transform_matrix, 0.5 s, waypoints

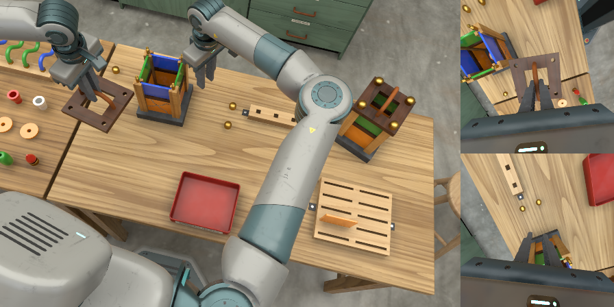R 674 -55 175, 0 0 -100, -88 48 0, 27. L 519 209 223, 1 0 -100, -98 22 -1, 11. Base. Camera 74 -196 1053, 41 2 -91, 22 -97 8
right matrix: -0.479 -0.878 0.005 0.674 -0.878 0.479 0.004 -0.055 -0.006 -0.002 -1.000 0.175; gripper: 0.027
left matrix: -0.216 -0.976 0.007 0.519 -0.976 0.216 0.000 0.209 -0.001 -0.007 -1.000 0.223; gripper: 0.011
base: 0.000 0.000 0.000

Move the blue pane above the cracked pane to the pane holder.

right matrix: -0.036 -0.999 0.004 0.622 -0.999 0.036 -0.002 0.061 0.002 -0.004 -1.000 0.250; gripper: 0.024
left matrix: -0.343 -0.939 -0.003 0.506 -0.939 0.343 0.001 0.221 0.000 0.003 -1.000 0.088; gripper: 0.000
